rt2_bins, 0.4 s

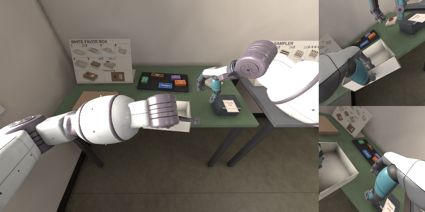R 677 -220 977, 0 1 -100, 94 35 1, 68, tips 21 14 153, 30 102 154, 6 102 154. L 564 -39 895, 1 0 -100, -100 8 -1, 0, tips 21 -50 153, 33 -65 154, 6 -67 155. Base. Head 0 47. Camera 213 -1 1385, 69 0 -73, 0 -100 0

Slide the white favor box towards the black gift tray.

0 128 128 128 128 128 128 110 128 128 128 128 128 128 128 128 128 128 128 128 128 128 128 255 128 128 128 128 128 128 128 128 128 208 149 128 128 128
